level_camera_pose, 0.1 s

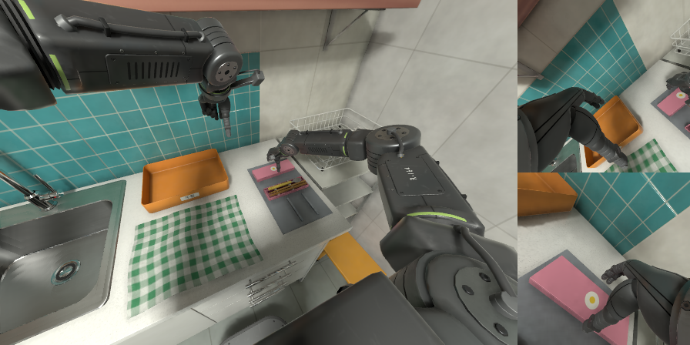R 70 533 590, 1 100 0, -43 1 91, 71, tips 12 -3 105, 20 81 106, 6 81 105, -8 34 56, -18 33 50. L -96 237 424, 0 100 0, 39 0 -92, 81, tips 13 11 103, 20 -89 104, 6 -90 105, -8 -34 56, -18 -33 50. Base. Camera 585, 0 71 71, 100 0 0
R517633398501600500457501591071t500500500i500500500m500500500r500500500l500500500 L476559356500600500539500408081t500500500i500500500m500500500r500500500l500500500 B500500500

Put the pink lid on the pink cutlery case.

R517634398501600500457501591071r500500499 Ll500500501
